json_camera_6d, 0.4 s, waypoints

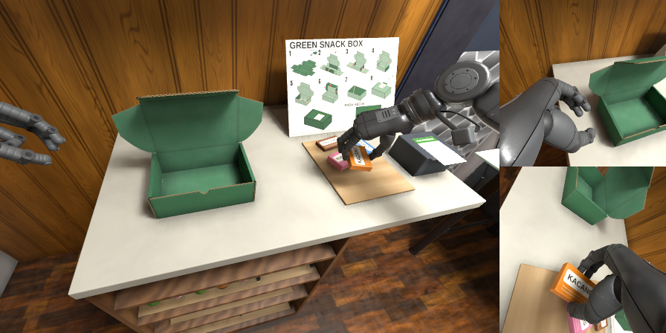R 269 -29 544, -1 58 82, -99 -11 7, 45, tips 15 15 125, 24 75 126, 6 75 125, -10 41 57, -22 42 51. L -320 -27 344, 59 46 66, 25 67 -69, 26, tips 15 -26 124, 24 -68 126, 6 -67 126, -10 -40 66, -21 -39 60. Base. Head -14 34. Camera 446, 4 -72 -69
{"right": {"position": [0.269, -0.029, 0.544], "rotation": [-0.135, 0.808, -0.573, -0.991, -0.113, 0.074], "gripper": 0.045, "thumb": [0.015, 0.015, 0.125], "index": [0.024, 0.075, 0.126], "middle": [0.006, 0.075, 0.125], "ring": [-0.010, 0.041, 0.057], "little": [-0.022, 0.042, 0.051]}, "left": {"position": [-0.320, -0.027, 0.344], "rotation": [0.766, -0.577, -0.283, 0.252, 0.675, -0.694], "gripper": 0.026, "thumb": [0.015, -0.026, 0.124], "index": [0.024, -0.068, 0.126], "middle": [0.006, -0.067, 0.126], "ring": [-0.010, -0.040, 0.066], "little": [-0.021, -0.039, 0.060]}, "base": [0.000, 0.000, 0.000], "head": [-0.249, 0.601]}

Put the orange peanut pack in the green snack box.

{"right": {"position": [0.180, -0.030, 0.532], "rotation": [-0.449, 0.734, -0.510, -0.892, -0.340, 0.297], "gripper": 0.030, "thumb": [0.016, 0.030, 0.122], "index": [0.023, 0.066, 0.124], "middle": [0.006, 0.069, 0.123], "ring": [-0.010, 0.043, 0.056], "little": [-0.021, 0.042, 0.051]}, "left": {"position": [-0.320, -0.027, 0.344], "rotation": [0.766, -0.577, -0.284, 0.252, 0.675, -0.693], "gripper": 0.026, "thumb": [0.015, -0.027, 0.125], "index": [0.024, -0.068, 0.126], "middle": [0.006, -0.066, 0.125], "ring": [-0.010, -0.040, 0.065], "little": [-0.021, -0.039, 0.059]}, "base": [0.000, 0.000, 0.000], "head": [-0.249, 0.601]}
